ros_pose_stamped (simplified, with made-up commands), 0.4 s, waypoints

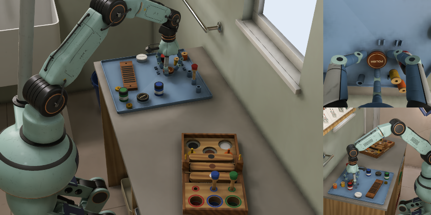R 502 265 29, 0 0 -100, 47 88 0, 54, tips 0 -36 146, 30 17 146, -30 18 146. Base. Camera -55 -1416 1189, 24 75 -61, 95 -30 0
pose: {position: {x: 0.5016, y: 0.2649, z: 0.0287}, orientation: {x: -0.243, y: -0.970, z: -0.001, w: 0.000}}
gripper: {position: 0.0544}
thumb: {thumb_x: 0.0000, thumb_y: -0.0357, thumb_z: 0.1462}
index: {index_x: 0.0302, index_y: 0.0172, index_z: 0.1465}
middle: {middle_x: -0.0304, middle_y: 0.0179, middle_z: 0.1463}
base: {forward: 0.0000, left: 0.0000, turn_left: 0.000}

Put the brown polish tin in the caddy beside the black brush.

pose: {position: {x: 0.5017, y: 0.2650, z: 0.0288}, orientation: {x: -0.243, y: -0.970, z: -0.001, w: 0.000}}
gripper: {position: 0.0326}
thumb: {thumb_x: 0.0000, thumb_y: -0.0310, thumb_z: 0.1472}
index: {index_x: 0.0243, index_y: 0.0142, index_z: 0.1456}
middle: {middle_x: -0.0256, middle_y: 0.0143, middle_z: 0.1454}
